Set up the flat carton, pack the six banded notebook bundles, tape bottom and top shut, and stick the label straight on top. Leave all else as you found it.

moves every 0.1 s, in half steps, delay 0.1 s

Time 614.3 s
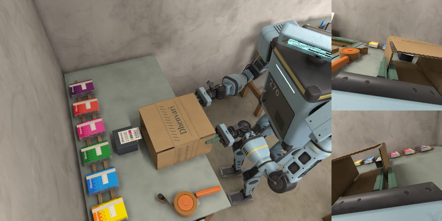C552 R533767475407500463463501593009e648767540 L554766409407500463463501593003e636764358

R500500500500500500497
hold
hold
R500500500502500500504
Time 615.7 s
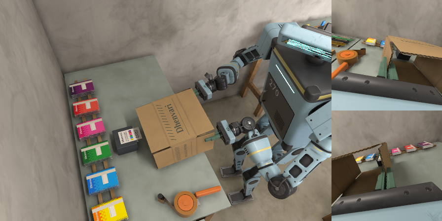C552 R531751473411520460460503591003e619749561 L550750404405520475474499597003e630757347

R487432495508490467500 L472434468516520469500e463454458
R487436495507492467500 L470440468516520469500e463450460
R487440495505494464500 L470444468517520467500e464448464
R485440495505494464500 L468448467519518467500e463446468
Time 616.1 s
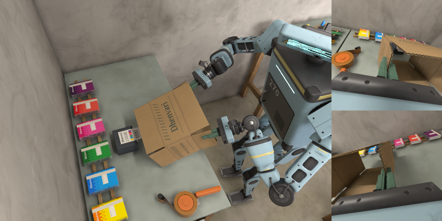C552 R529737471423545454454510588003e601733563 L544736398411545496491491599003e622747339

R483444495505492464500 L464452466521516467500
R485456495505490464500 L460458464523514468500
R489462494507490465500 L456460463526510470500
R491472494507488465500 L454466463528504471500
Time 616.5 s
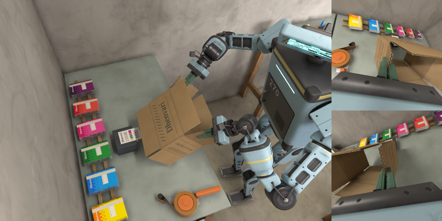C552 R527727469442565451452521585003e588724558 L537725392425564517501475597003e615737335

R493478495507484463500 L450472462530502469500
R495482493505484462500 L448482463530500469500
R496486491505486462500 L446494465527496469500
R498492487510488461500 L445504467521492463500
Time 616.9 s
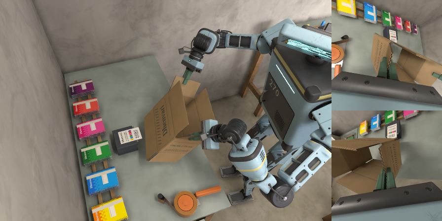C552 R526723467469580448450533580003e579718550 L527720386442573535497455589003e607730337

R497496485512492460500 L447514471514492460500
R491502484510500459500 L452526474508496457500
R484510489508508459500 L463540479504504458500
R474520495505518462500 L477550481500516459500
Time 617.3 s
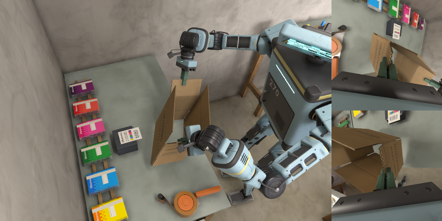C552 R525722464494587452457541581003e572714540 L517722382461582542483449584003e599722342

R466528497504528470500 L494554487498526467500
R459534500502534478500 L510554492497532475500
R465534501503532486500 L517546495497528483500
R479528502 L511534494498516491500
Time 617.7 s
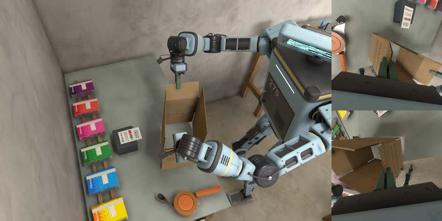C552 R518727463506588453483547586003e569713533 L515732381489587547488452587003e592714349

R493520503502506500500 L505526493
R499516504502502500500 L503524493
R499516504 L502522492
hold
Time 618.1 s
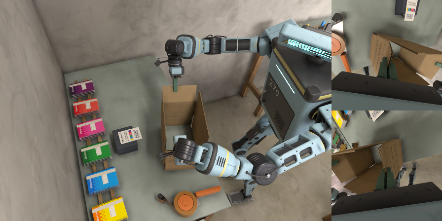C552 R516732463505588452492548587003e569715532 L517736381495587549493451587003e592714350

hold
R496506501504502501508 L501514496494500497508
R494502499 L502506502
R495496483514502503500 L502498519499500496500
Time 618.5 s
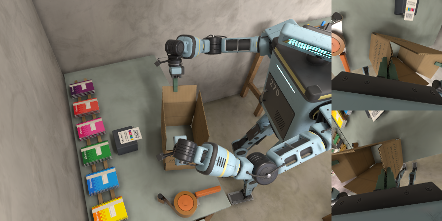C552 R516732463505588452492548587003e569715532 L517736381495587548493451587003e592714350

R499490465524502505500 L499490535507502497500
R502490449526502503500 L497484548512502500508
R503494442522500502508 L496488554516500501540
R506502436516498501508 L494494560520500500540
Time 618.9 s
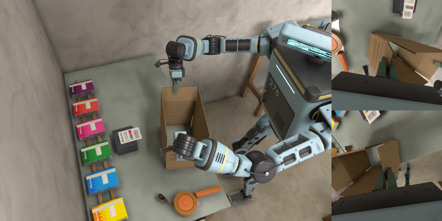C552 R516730457502595470493530595008e564708521 L517733387496587550494450586019e591714354

R506506440512498502500 L494500550520498500528
R506516440508498502500 L495506548518498500500
R506526436504498501529 L497516546516498499500
R507536434500496500500 L496518542516500501500
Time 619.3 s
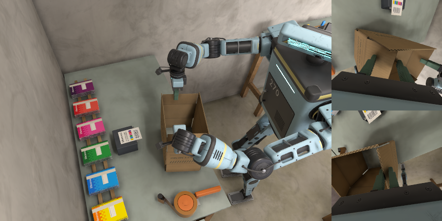C552 R517730446501598482493518598020e563706510 L516732397495580560494440580056e590716357

R503534444502498500500 L496526530514500501500
R504536448502500498500 L497532526514500501500
R506538450502500500500 L498534522515498499500
R505546454504498501500 L499540518513498498500
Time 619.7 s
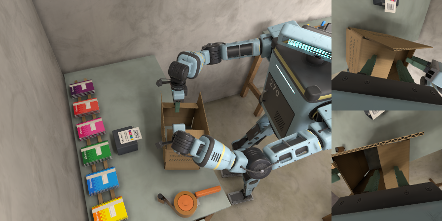C552 R517736437501599485493515599041e563706503 L516734401495575566495434575056e591719358

R503548464504498501500 L499542514
R500534478 L502534513504500499500
R500516490
hold
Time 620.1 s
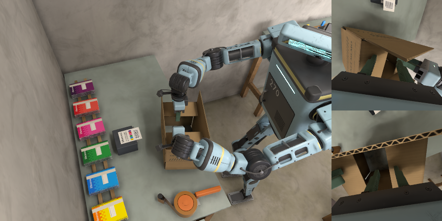C552 R518744431501599489492511599040e564708496 L515739403494571570496430571056e592723359

hold
R499500484510502500524 L501518496501500496460
R501494476522502500540 L500526488501500496460
R502494468518500501540 L501530482500500498464
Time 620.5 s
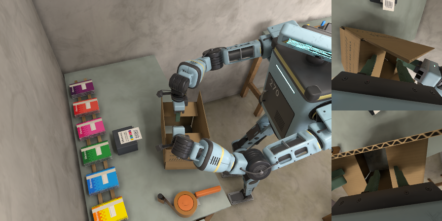C552 R518744430501600494493506600053e564705490 L515740403494571570496429571043e593723359

R502500468506500501540 L503530484
R502502470500500502536 L502522492
R501504472
R500512482
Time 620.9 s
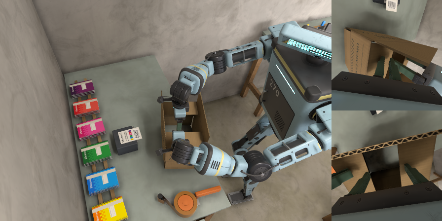C552 R518743424500600500493500600103e565703483 L516743400494570571496429570013e593724358

R500518492 L502510492500500500497
R501514496 L503482472506512511500
R500510498 L506450450511524525540
L512436447515530536540
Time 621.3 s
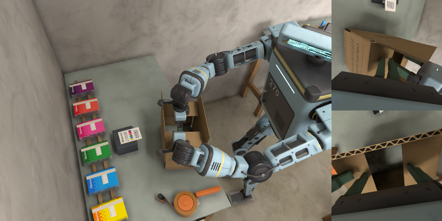C552 R518745422499600500493500600110e566704481 L516739397494567574505426567010e594723354

L523444464517532538540
L534456484517532538540
L539462497517534538531
L542468502519534536500
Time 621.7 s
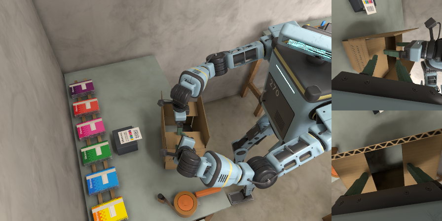C552 R518745422499600500493500600110e566704481 L521728390494557582537425555058e596724350

L544468505519532536500e520518480
L546470505519532538500e522512472
L544470503517532538500e520506473
L544470503519534538500e516506479
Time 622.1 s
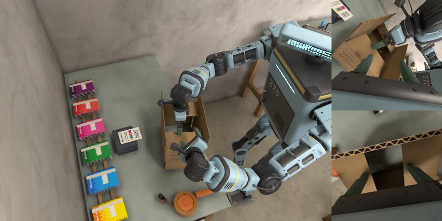C552 R518745422499600500493500600110e566703481 L532720391501543590572437529074e602728344

L546470503519534538500e514504480
L548472503519534538500e514504480
L550474506517532538500e514502482
L559486510517532538500e520512483
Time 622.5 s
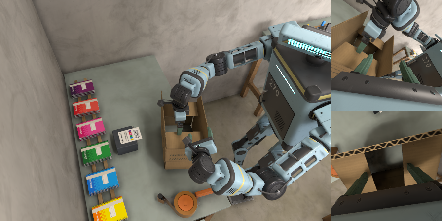C552 R518745422499600500493500600110e566704481 L542714391513533594591459501074e605729340

L568496517519532538500e528520481
L579512526519534538500e536532485
L582522528517532536500e536542495
L563534522513524527500e532540502
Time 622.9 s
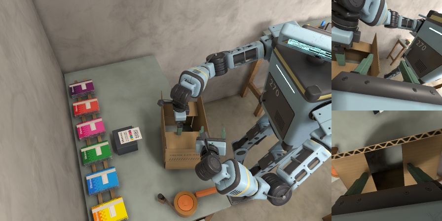C552 R518745422499600500493500600110e566703481 L556713395526527593596485478074e610733337

L532540514507514516500e523522496
L489530504503506507500e499494496
L456520497e472478509
L440516494e459474523
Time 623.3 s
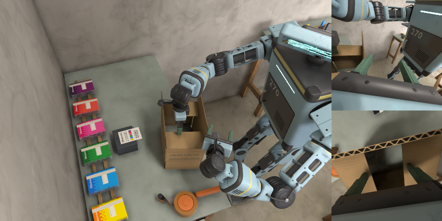C552 R518745422499600500493500600110e566704481 L562720398533525591594501466074e612737338

L438526496e460476529
R500504498 L442534497498500498500e463474523
L445542497496498497500e467470514
L454548497491490502500e485484501
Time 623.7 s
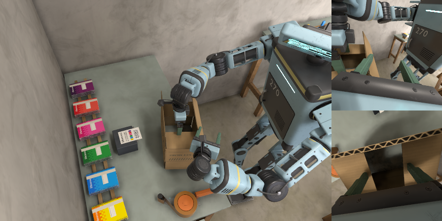C552 R518745422499600500493500600110e566703481 L549725397534524591594502465074e604730342

L464552497486480508500e508502489
L478552496483472515500
L491552494479468524500
L495554493478466528500e566544466
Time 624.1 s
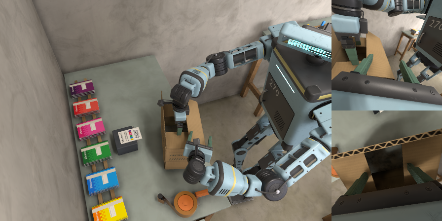C552 R518745422499600500493500600110e566703481 L543734398517534593597509479074e610734338

L497554493480464529486
L499552494482462527500
L503548496485466526500
L502554498487478516500
